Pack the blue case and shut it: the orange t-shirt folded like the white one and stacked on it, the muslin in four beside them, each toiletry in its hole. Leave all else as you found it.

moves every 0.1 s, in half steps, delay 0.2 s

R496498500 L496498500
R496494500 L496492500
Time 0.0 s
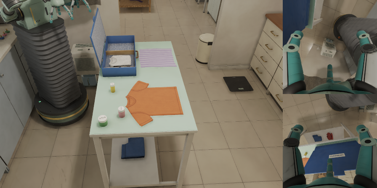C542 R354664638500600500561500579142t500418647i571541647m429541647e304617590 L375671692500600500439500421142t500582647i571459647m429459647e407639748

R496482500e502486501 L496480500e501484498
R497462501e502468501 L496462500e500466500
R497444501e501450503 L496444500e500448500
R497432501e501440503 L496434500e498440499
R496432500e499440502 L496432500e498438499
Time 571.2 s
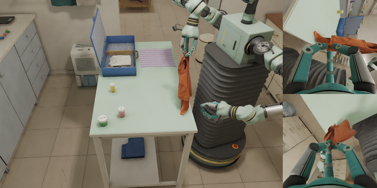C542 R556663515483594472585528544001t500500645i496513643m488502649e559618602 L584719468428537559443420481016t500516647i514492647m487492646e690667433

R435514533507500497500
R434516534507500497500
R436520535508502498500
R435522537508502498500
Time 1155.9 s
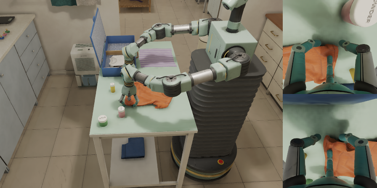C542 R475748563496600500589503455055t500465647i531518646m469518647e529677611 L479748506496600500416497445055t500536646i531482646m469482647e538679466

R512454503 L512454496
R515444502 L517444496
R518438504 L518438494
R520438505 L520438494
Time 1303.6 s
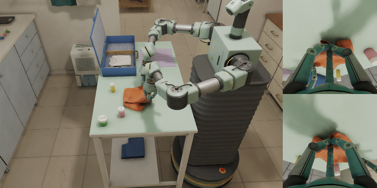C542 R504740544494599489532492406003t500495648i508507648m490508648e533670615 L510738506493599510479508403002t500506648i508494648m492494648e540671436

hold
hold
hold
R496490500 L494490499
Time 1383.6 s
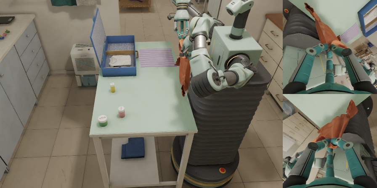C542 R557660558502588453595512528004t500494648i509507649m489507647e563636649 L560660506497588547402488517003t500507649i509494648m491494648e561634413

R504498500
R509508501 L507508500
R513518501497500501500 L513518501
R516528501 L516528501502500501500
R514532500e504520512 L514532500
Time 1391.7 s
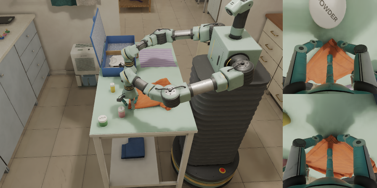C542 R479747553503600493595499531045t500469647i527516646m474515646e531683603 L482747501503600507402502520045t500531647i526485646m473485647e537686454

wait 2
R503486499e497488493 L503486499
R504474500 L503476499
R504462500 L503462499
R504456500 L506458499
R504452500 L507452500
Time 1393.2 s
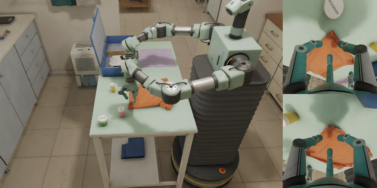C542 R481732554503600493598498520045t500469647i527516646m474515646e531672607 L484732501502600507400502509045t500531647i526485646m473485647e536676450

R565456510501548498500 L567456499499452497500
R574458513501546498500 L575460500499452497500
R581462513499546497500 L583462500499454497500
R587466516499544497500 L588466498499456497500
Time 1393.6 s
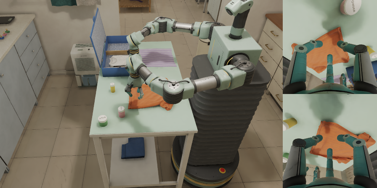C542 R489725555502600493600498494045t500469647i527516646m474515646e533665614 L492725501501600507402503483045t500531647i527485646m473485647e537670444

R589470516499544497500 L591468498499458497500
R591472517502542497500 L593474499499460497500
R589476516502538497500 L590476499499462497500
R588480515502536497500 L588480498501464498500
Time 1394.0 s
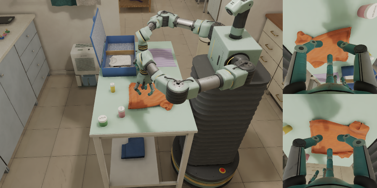C542 R502719557501600492595497469045t500469647i527516646m474515646e537658623 L505719501500600507409503459045t500531647i527485646m473485647e540663436

R583484514499532497500 L584484498501468498500
R577488513499528497500 L577488498499470497500
R566490511499524497500 L567490499499476497500
R547492508501516498500 L548492499499484497500
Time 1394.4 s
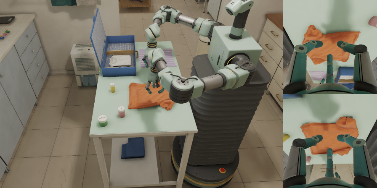C542 R516716560500600493586496449045t500469647i527516646m474515646e541653629 L519716501499600507420504441045t500531647i527485646m473485647e543656430

hold
hold
L503498499
hold
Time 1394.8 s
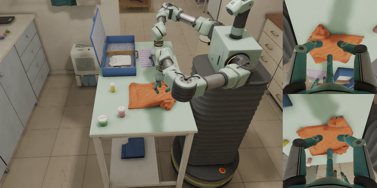C542 R525715561500600493580496440045t500469647i527516646m474515646e544650632 L528715501499600507427504432045t500531647i527485646m473485647e544653429

hold
hold
B500499499
B498493489
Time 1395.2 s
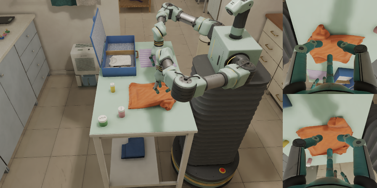C542 R525715561500600493580496440045t500469647i527516646m474515646e544650632 L528715501500600507427505432045t500531647i527485646m473485647e544653429

B495483471
B493473456
B492469450
B492472455
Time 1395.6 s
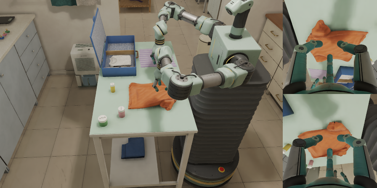C542 R527715569500600494577496436045t500469647i527516646m473515646e548650639 L527715509500600508423505436045t500531647i527485646m473485647e541653435

B495482470
hold
hold
hold
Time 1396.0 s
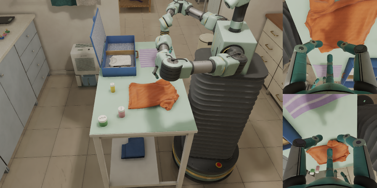C542 R536715595499600492569495428045t500469647i527516646m473515646e565650659 L529714536501600505416504445045t500531647i527485646m473485647e533653458

hold
hold
hold
hold
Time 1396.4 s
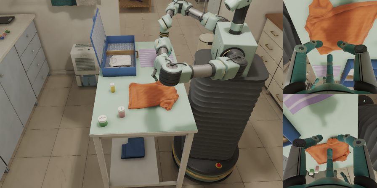C542 R535715590499600494569496428045t500469647i527516646m473515646e565650659 L528715530501600507417505445045t500531647i527485646m473485647e533653457

hold
hold
R501502487500496500500t500499500i501500500m499501500 L486504500500504500500t500503500i503498500m497498499
R502506482500494500500 L471508513501508503500t500505500i504497500m496498499
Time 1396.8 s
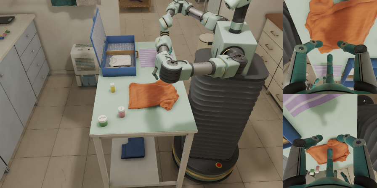C542 R535715592499600493569496428045t500469647i527516646m473515646e566650659 L529715533501600507417504445045t500531647i527485646m473485647e533653458

R503512476502490501500 L456512525501512503500m496498500
R503516469502488501500 L444516529500514504500i502499500
R502518463502486501500 L432520533500516504500
R503520457502484501500 L425522533500518504500
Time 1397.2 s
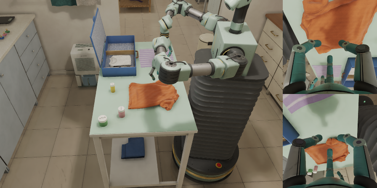C542 R535716589499600493572496431047t500469647i527516647m473516647e564651658 L524717534500600507414504449054t500535647i530482646m470483647e532655460

R502522454502484501500 L418524536500520504500
R504524453502482501500 L416524540500520507500
R505524451503482499500 L414526540500522507500
R503524450503482499500 L412526542500522507500
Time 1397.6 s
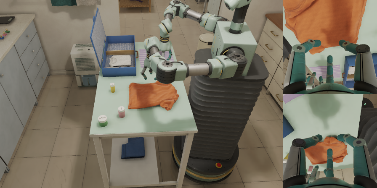C542 R535720583499600494578497437047t500469647i527516647m473516647e559653652 L511721540499600506409502458055t500536647i530482646m469483647e530660467

R502524452502482501500 L414526540500520507500
R502524454502482501500 L419526539501520506500
R503522457502484501500 L424522535500518507500
R504518460502486501500 L430520532501518506500
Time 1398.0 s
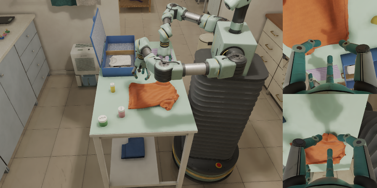C542 R535724575500600496584498445047t500469647i527516647m473516647e554655645 L496725547497600506405499469055t500536647i530482646m469483647e528666478

R503516464502488501500 L440516528501514506500
R504514472500488500500 L451514521500512504500
R503508480 L470508514500508504500
hold
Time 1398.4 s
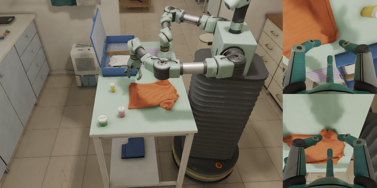C542 R535728569500600497588498452047t500469647i527516647m473516647e550658639 L485729553496600507402498478055t500536647i530482646m469483647e527671489

hold
hold
L501496498
hold
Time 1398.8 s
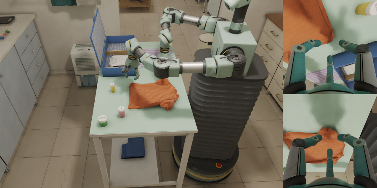C542 R535729567500600497589498455047t500469647i527516647m473516647e549659637 L482730554495600507402496481055t500536647i530482646m469483647e527672493

hold
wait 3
R502498501 L504496500
hold
L502496501
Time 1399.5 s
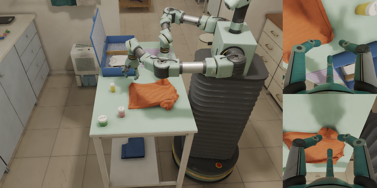C542 R535729567500600497589498455047t500469647i527516647m473516647e549659637 L481730554495600507402496481055t500536647i530482646m469483647e527672493

hold
hold
hold
hold
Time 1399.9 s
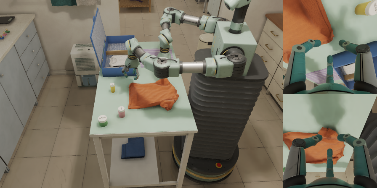C542 R535729567500600497589498455047t500469647i527516647m473516647e549659637 L481730554495600507402496481055t500536647i530482646m469483647e527672494

R504510498502504501500 L503508499
R504522498500510500500 L501520498
R507538497500516500500 L497534498
R505548496500520500500 L494542499
R508556495500524500500 L494548499
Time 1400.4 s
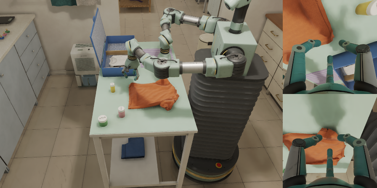C542 R536731567500600497588498452047t500469647i527516647m473516647e548660637 L481732554495600507402496481055t500536647i530482646m469483647e528673494

R506558494500526500500 L498552499
R505556496500522500500 L498552499
R504552498500514500500 L501550498
R503544499 L503544499
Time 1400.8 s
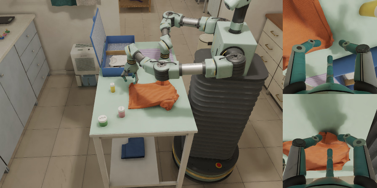C542 R536740566500600497581498441047t500469647i527516647m473516647e548666636 L480740554495600507402496481055t500536647i530482646m469483647e528678496

R503538499 L504536498
R503530499 L503528499
R503522499 L503520499
R503512499 L503512499
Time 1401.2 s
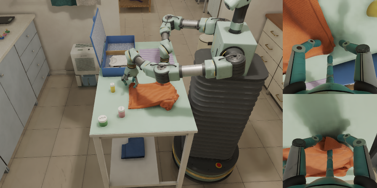C542 R536748566500600497578498437047t500469647i527516647m473516647e548672635 L480748554495600507402496481055t500536647i530482646m469483647e529683497

hold
hold
hold
hold
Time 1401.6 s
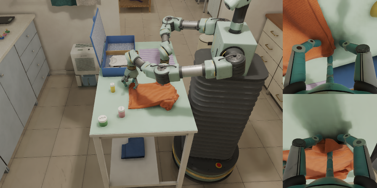C542 R536751566500600497578498438047t500469647i527516647m473516647e548675635 L480750554495600507402496481055t500536647i530483646m469483647e530684497

hold
Rt500505500i496498500m504498500 Lt500495500i496502500m505503500
R501498498
Rt500505500i496498500m504498500 L503500499t500495500m505503500
Rt500505500i496498500m504497500 Lt500495500i496502500m505503500
Rt500505500i496498500m504497500 Lt500495500i496502500m505503500
Rt500505500i496498500m504497500 Lt500495500m505503500
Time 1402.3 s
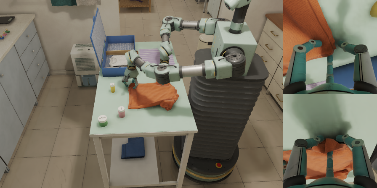C542 R536751566500600497578498438039t500473647i524514647m476514647e548675635 L480750554495600507402496481046t500531647i528484646m474485647e530684497

Rt500505500i496498500m505498500 Lt500495500i496502500m505503500
Rt500505500i496498500m505498500 L503498499t500495500i496502500m505503500
Rt500505500i496497500m505497500 Lt500495500i496502500m505503500
Rt500505500i496497500m505497500 Lt500495500i496502500m505503500
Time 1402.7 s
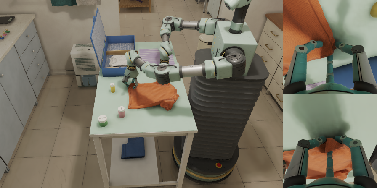C542 R536751566500600497578498438028t500480647i520511647m480511647e548675635 L480750554495600507402496481036t500524647i525485646m479488647e530684498

Rt500505500i496497500m505497500 Lt500495500i496503500m505503500
Rt500505500i495498500m506497499 Lt500495500i496503500m505503499
Rt500505500i495498500m506497499 Lt500495500i496503500m505503499
Rt500506500i495497500m506497499 Lt500495500i496503500m505503500
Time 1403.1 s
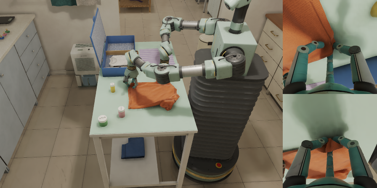C542 R536751566500600497578498438017t500486647i515508647m485509647e548675635 L480750554495600507402496481024t500518647i521487646m485492647e530684497

Rt500506500i495497500m505497500 Lt500495500i496503500m504502500
Rt500507499i495497499m506496499 Lt500495500i496503500m504502500
Rt500508499i494496499m503498499 Lt500495500i495503500m505503500
Rt500503498i493496499 Lt500494500i495503500m505503500
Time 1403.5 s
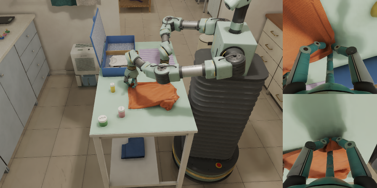C542 R536750566500600497578498438008t500490648i511506648m488507648e548675635 L480750554495600507402496481013t500512647i518490647m490495647e530684497

Rt500506497i496497497m506496497 L503498499t500493499i495503500m506504499
Rt500510496i491494495m511493495 Lt500492498i495503499m503503498
Rt500513494i488492492m515491492 Lt500496498i494503499
Rt500513494i487491492 Li494503499
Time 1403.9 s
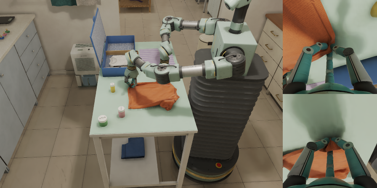C542 R536750566500600496578498438007t500491648i509506649m488507649e548675635 L480750554495600507402496481007t500509649i514492647m492494649e530684497

Li494503499
Lt500494497i496503497m506505496
Lt500490496i492505495m510508494
Lt500488494i489507493m513509492
hold
Lm513510492
R504502500 L503500499
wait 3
